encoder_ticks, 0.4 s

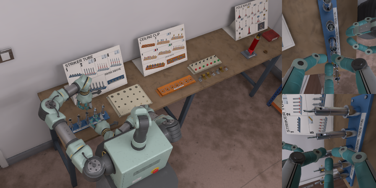R joints 51 12 -100 122 36 -147 0, 466 5 107, 94 0 -34, -29 50 -82, 13, tips 0 -15 147, 13 7 146, -13 7 147. L joints 100 15 -105 85 -107 93 -118, 532 39 172, 0 0 -100, -93 -37 0, 10, tips 0 13 147, 11 -6 146, -11 -6 147. Torso joints 364. Base. Camera -476 455 1687, 48 -40 -78, -52 -85 11
2629,2183,916,3441,2459,378,2044,13,0,-15,147,13,7,146,-13,7,147,3184,2215,849,3015,827,3111,705,10,0,13,147,11,-6,146,-11,-6,147,364,0,0,2048

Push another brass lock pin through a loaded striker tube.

2705,2370,1011,3568,2678,538,1950,14,0,-15,147,13,7,146,-13,7,147,3183,2215,850,3017,825,3109,707,10,0,13,146,11,-7,147,-11,-7,147,365,0,0,2048
